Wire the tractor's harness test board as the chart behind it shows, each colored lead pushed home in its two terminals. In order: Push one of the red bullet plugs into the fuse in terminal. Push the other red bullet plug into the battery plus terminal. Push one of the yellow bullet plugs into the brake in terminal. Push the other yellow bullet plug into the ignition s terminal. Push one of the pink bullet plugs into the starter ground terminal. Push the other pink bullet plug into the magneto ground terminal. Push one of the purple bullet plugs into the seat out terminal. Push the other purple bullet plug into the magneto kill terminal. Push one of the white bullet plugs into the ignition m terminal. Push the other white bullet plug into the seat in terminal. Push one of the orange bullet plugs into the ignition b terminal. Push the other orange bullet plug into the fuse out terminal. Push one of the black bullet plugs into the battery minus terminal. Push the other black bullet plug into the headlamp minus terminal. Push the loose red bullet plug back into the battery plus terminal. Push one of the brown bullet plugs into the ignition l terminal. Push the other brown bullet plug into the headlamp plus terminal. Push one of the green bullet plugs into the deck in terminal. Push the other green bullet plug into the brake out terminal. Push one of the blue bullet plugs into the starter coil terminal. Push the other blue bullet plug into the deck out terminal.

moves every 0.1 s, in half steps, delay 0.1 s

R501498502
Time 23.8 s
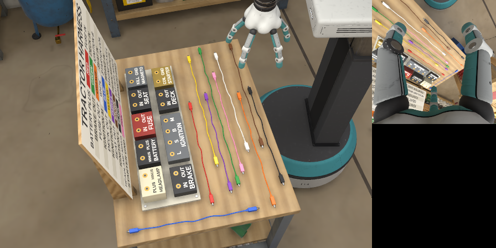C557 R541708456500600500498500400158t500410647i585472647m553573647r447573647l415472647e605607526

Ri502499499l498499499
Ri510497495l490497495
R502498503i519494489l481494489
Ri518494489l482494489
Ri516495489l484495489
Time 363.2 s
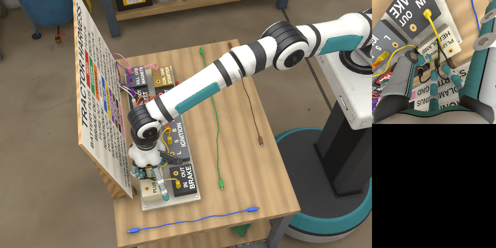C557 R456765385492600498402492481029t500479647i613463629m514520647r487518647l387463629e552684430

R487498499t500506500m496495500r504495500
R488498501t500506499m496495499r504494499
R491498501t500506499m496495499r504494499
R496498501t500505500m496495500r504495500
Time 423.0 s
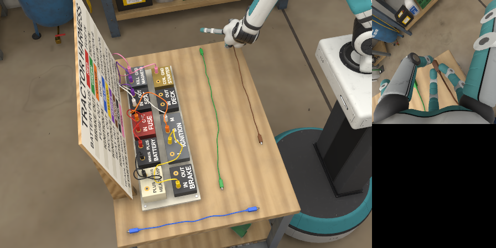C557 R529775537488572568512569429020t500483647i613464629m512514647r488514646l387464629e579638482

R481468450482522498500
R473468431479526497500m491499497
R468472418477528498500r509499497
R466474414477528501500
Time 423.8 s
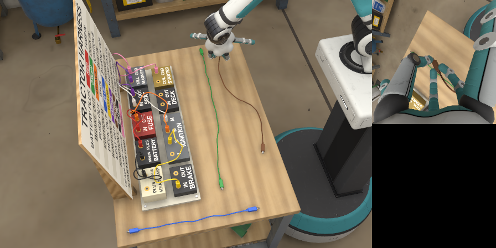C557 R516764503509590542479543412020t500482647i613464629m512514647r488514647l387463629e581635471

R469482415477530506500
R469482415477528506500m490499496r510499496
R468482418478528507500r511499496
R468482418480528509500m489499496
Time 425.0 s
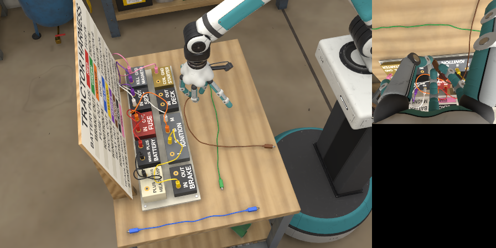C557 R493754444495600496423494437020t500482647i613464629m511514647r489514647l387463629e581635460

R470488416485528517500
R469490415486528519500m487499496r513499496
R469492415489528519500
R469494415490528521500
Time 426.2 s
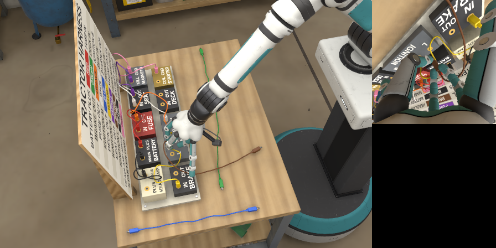C557 R477769407450587496414450491021t500482647i613464629m511515647r489515647l387463629e575643442

R502526503498514511500r515497494
R501518502498514511500m485497494
R501510502
R502504503499504503500r515497494
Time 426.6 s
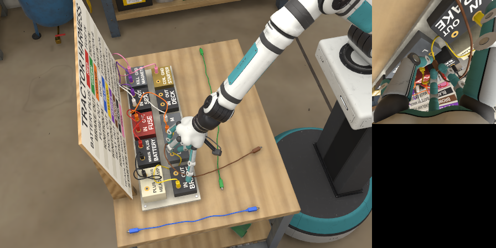C557 R477773407445584499416445498020t500482647i613464629m511514647r489515647l387463629e574646440

hold
Rm485498494
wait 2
Rm485498493r516497493
hold
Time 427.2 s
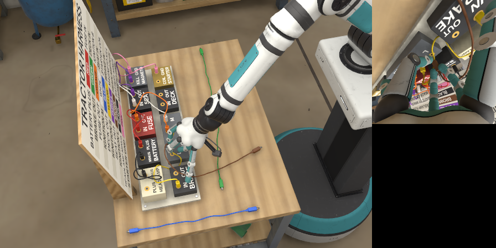C557 R477773407445583499417445499020t500482647i613464629m511514647r489515647l387463629e574646440

R501496504
Rm484497494
hold
hold
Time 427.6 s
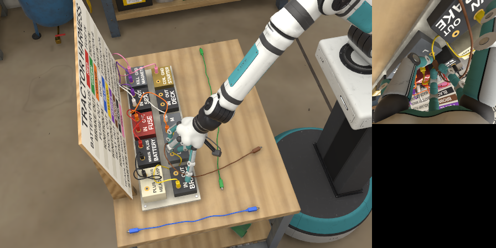C557 R477772408445583499417445499020t500482647i613464629m511515646r489514646l387463629e574645440

Rr516497494
R505498504m483497494
R509498510
R514498517m483497493r517496493
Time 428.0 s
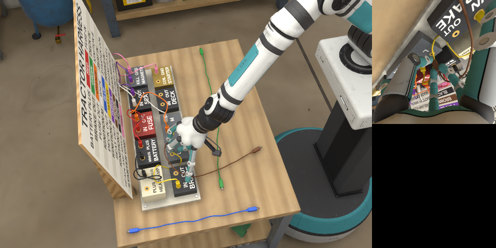C557 R477772408445583499417445499020t500482647i613464629m511514647r489515647l387463629e574645440

R519498521
R520500523
R517500518
R509504510
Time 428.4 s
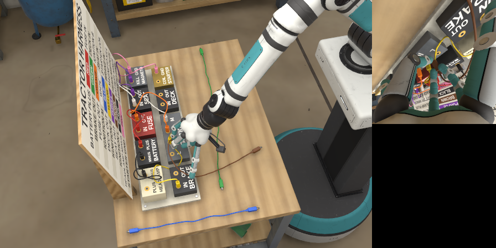C557 R481773412445583499417445499020t500482647i613464629m511514647r489514647l387463629e576643442

R501506502r518496493
R494508494
R487504487m482497493
R483498485r518496492
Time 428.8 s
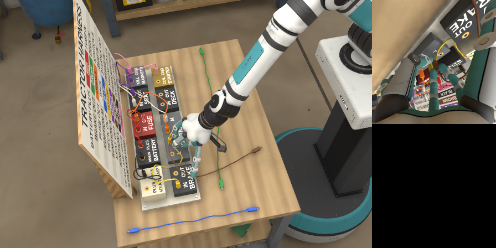C557 R480774411445583499417445499020t500482647i613464629m511514647r489514647l387463629e574645441

R483498485
R485498488m482497492
R490496492
R496496498
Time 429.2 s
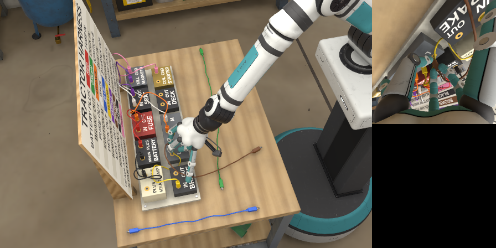C557 R476774408445583499417445499020t500482647i613464629m511514647r489514647l387463629e573647439

hold
hold
Rr518497491
Rm481498492
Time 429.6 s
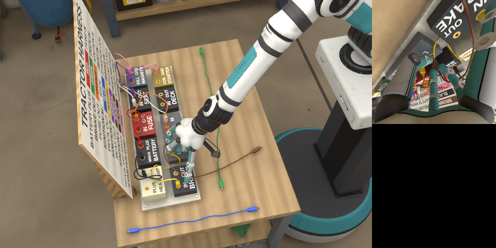C557 R476774407445583499417445499020t500482647i613464629m511514647r489514647l387463629e573647439

Rr519497491
hold
R501494502
R502486503
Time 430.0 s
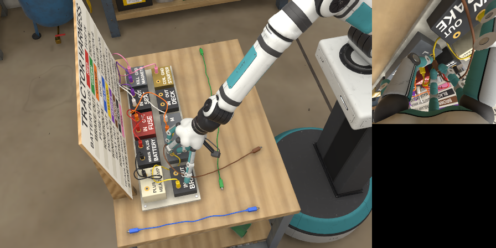C557 R476774407445583499417445499020t500482647i613464629m511514647r489514646l387463629e573647439

R505474504
R506462506
R502456503
R494458499r520496492
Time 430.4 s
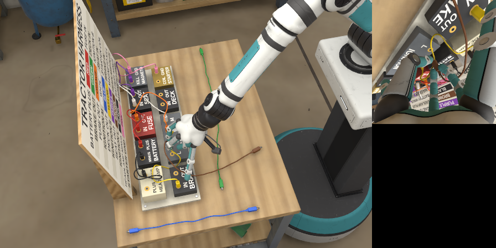C557 R476767408445583499417445499020t500482647i613464629m511514647r489514646l387463629e576643441

R487466492
R480478485
R479488483m480498492
R486494490
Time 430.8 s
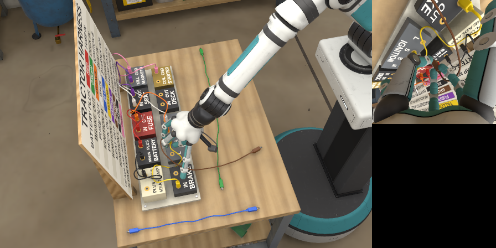C557 R472762405445583499417445499020t500482647i613464629m511514647r489514647l387463629e576643441

hold
R499496503
hold
R501498502
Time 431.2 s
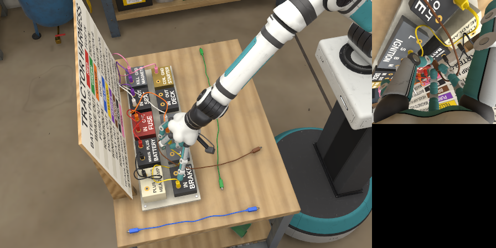C557 R471762404445583499417445499020t500482647i613464629m511514647r489514647l387463629e576643440

Rr521496491
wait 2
R501512502
R503526501
R502536499
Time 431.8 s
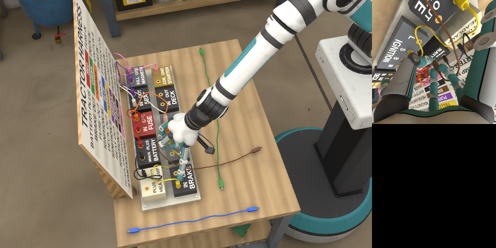C557 R471764404445583499417445499020t500482647i613464629m511514647r489514647l387463629e574645440

R503538501m479498492
R504534502
R505528504m479498491
R507516507m479497491r522496491
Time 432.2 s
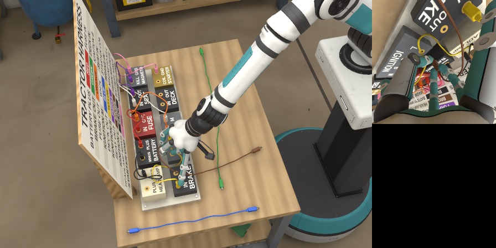C557 R472772404445583499417445499020t500482647i613464629m511515647r489514647l387463629e571649438

R512506511
R515500514r522496490
R517498515
R516498513m478497491
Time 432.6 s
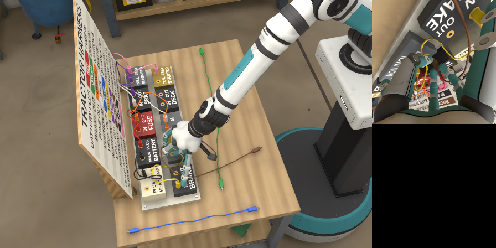C557 R474774406445583499417445499020t500482647i613463629m511514647r489514647l387463629e572647439

R511498509
hold
R502498503m478497490
R502498503
